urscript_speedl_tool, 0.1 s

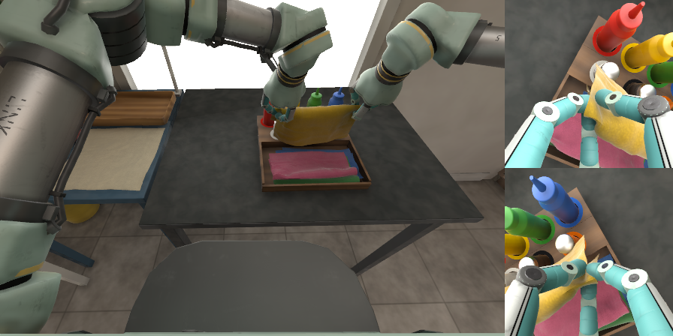R 294 339 492, 8 89 45, 52 35 -78, 2, tips 0 -11 145, 3 2 144, -11 6 144. L 64 340 483, -8 89 44, 48 -35 81, 3, tips 0 16 145, 1 1 143, -9 -5 144. Base. Head 0 50. Camera 511, 0 77 64, 100 0 0

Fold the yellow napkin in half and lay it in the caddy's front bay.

speedl(in_tool([-0.010, 0.014, 0.013, 0.00, 0.00, 0.00]), a=5) # right
rq_move(255) # right
set_thumb([0.000, 0.000, 0.000]) # right
set_index([0.000, 0.000, 0.000]) # right
set_middle([0.000, 0.000, 0.000]) # right
speedl(in_tool([-0.006, -0.012, 0.005, 0.00, 0.00, 0.00]), a=5) # left
rq_move(255) # left
set_thumb([0.000, 0.000, 0.000]) # left
set_index([0.000, 0.000, 0.000]) # left
set_middle([0.000, 0.000, 0.000]) # left
set_base([0.000, 0.000, 0.00])
set_head([0.00, 0.00])
